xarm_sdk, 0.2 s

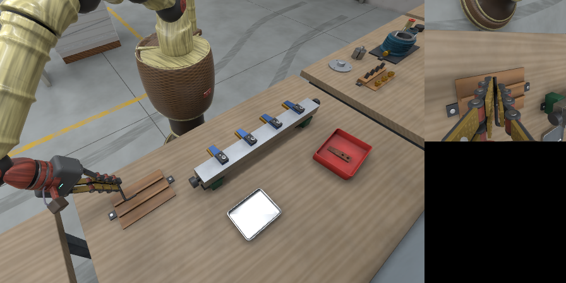R 317 -620 961, 15 49 -86, 27 82 51, 5. Base. Camera 720 -649 1501, -37 48 -80, 81 59 -3
arm.set_servo_cartesian([316.5, -619.7, 961.3, 149.3, -0.6, 162.2])
arm.set_gripper_position(33)
base.move(0.0, 0.0, 0.0)

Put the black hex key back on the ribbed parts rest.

arm.set_servo_cartesian([316.7, -620.9, 934.2, 149.2, -0.6, 162.2])
arm.set_gripper_position(0)
base.move(-0.1, 0.0, 0.0)
